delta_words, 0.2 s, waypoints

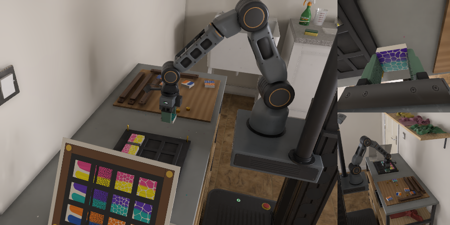R 26 656 1002, 0 100 0, 30 0 96, 51. Base. Camera 737, 2 54 84, 100 -4 0

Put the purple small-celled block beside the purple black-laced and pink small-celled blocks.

R left 21 down 3 near 48 ccw 1 close 10 B500500500
